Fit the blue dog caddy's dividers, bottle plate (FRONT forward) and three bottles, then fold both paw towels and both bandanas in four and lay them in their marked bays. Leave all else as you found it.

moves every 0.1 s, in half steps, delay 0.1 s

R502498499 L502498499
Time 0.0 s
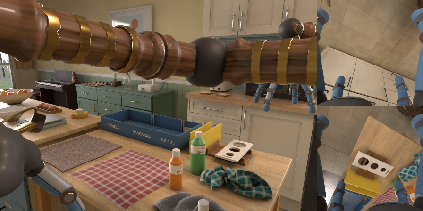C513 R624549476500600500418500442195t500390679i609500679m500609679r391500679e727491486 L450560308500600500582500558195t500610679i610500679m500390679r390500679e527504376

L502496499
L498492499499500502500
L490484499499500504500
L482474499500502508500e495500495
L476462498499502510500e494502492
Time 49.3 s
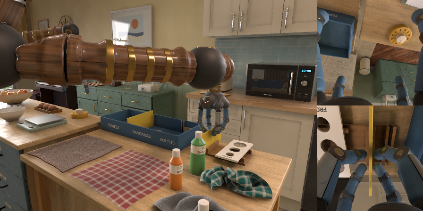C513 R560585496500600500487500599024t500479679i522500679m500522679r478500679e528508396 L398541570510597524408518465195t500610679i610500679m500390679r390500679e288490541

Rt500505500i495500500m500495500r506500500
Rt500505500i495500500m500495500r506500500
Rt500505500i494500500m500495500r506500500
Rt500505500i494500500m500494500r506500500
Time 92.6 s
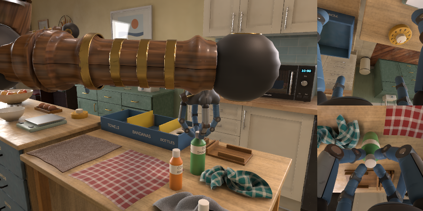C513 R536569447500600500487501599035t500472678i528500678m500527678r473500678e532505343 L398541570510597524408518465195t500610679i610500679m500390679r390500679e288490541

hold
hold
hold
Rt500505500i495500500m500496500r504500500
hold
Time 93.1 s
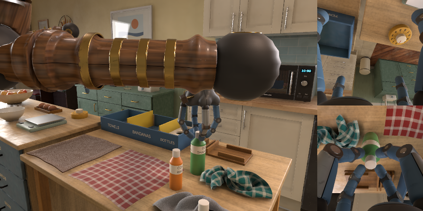C513 R536570447500600500487500599037t500472679i528500679m500528678r472500679e532504343 L398541570510597524408518465195t500610679i610500679m500390679r390500679e288490541

Rt500505500i495500500r505500500
Rt500505500i495500500m500496500r505500500
Rt500505500i495500500m500496500r505500500
Rt500505500i495500500m500496500r505500500
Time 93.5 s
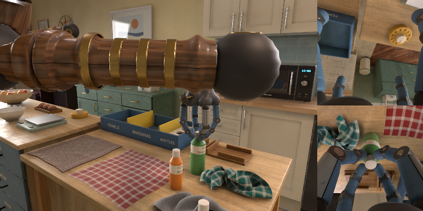C513 R536570447500600500487500599026t500478679i523500679m500524679r477500679e532504343 L398541570510597524408518465195t500610679i610500679m500390679r390500679e288490541

Rt500505500i497500500m500496500r505500500
Rt500500499i500500499m500500501r505500500
Rt500504497i492500496m500494497r507500496
Rt500512493i481500489m500483490r517500490
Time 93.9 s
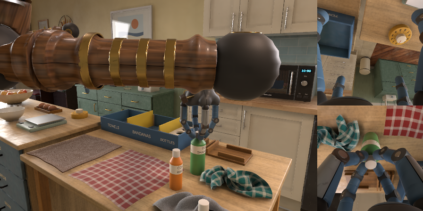C513 R536570447500600500487500599022t500481679i522500680m500522680r481500680e532504343 L398541570510597524408518465195t500610679i610500679m500390679r390500679e288490541

Rt500515492i477500487m500479487r519500487
Rm500481489
Rt500513493
hold
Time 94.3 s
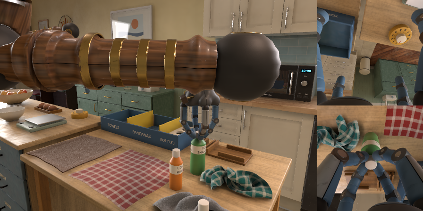C513 R536570447500600500487501599018t500483678i520500679m500520678r482500678e532504343 L398541570510597524408518465195t500610679i610500679m500390679r390500679e288490541

hold
hold
R498494499
R498488499
R498478499
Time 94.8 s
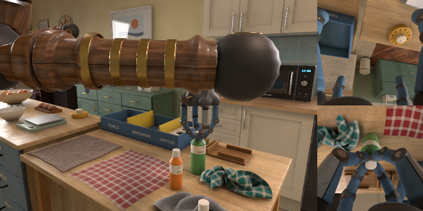C513 R536570447500600500487500599018t500483678i520500679m500520678r482500678e532504343 L398541570510597524408518465195t500610679i610500679m500390679r390500679e288490541

R499470498
R499460498i477500487m501480488r520499488
R498452499t500515491i475500485m501477486r522499486
R496446499t500517490i472500483m501474484r525500484e501470511
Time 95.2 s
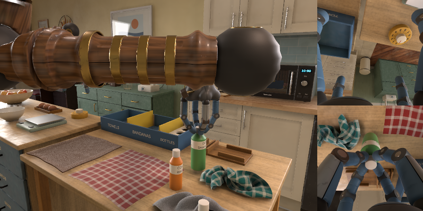C513 R536563447500600500487500599018t500483678i520500679m500520678r482500678e532500343 L398541570510597524408518465195t500610679i610500679m500390679r390500679e288490541

R498444499t500518489i471500482m501473483r526500483e500466506
R498442501e501470513
R498444506e501472519
R499448518e503474530
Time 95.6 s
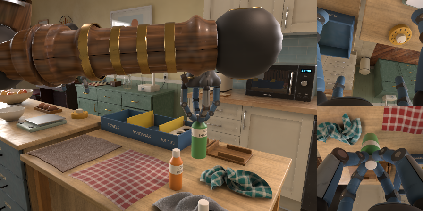C513 R536551447500600500487500599018t500483678i519500678m500520678r482500678e532493344 L398541570510597524408518465195t500610679i610500679m500390679r390500679e288490541

R498456532e504480540
R497470549e505486559
R499484560500500500500e504488563
R498494564e502492569
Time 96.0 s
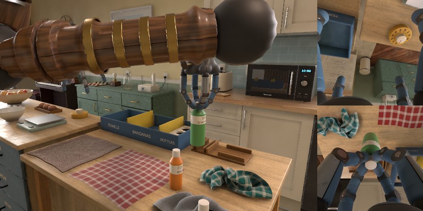C513 R536544454500600500487500599018t500483678i519500678m500520678r482500678e532490351 L398541570510597524408518465195t500610679i610500679m500390679r390500679e288490541

R498496564e501498566
R498496562e500500572
R498496562e497498567
R498498564e494498569
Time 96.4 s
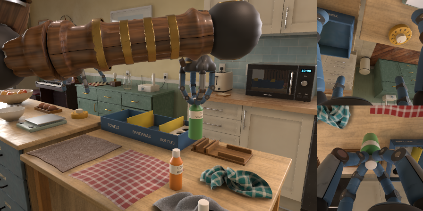C513 R536543470500600499487501599018t500483678i519500678m500520678r482500678e532488369 L398541570510597524408518465195t500610679i610500679m500390679r390500679e288490541

R498496564e492498570
R498496562e490500570
R498496562e488502569
R500496562e485500571
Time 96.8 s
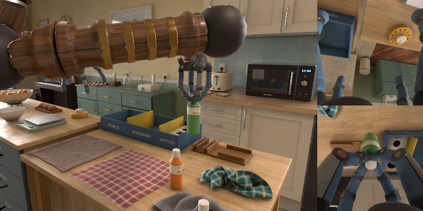C513 R536544485500600499487501599018t500483678i519500678m500520678r482500678e530488383 L398541570510597524408518465195t500610679i610500679m500390679r390500679e288490541

R500496562e482498568
R498496562e480500569
R498496562e477502571
R498496562e474502574
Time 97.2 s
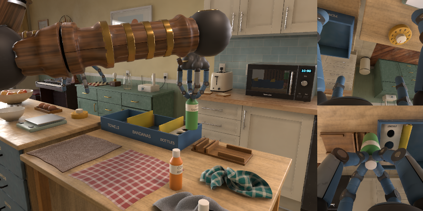C513 R537543499500600499487501599018t500483678i519500678m500520678r482500678e526487398 L398541570510597524408518465195t500610679i610500679m500390679r390500679e288490541

R500498562e470500573
R500496562e467498572
R498496562e463502577
R498496562e458504580
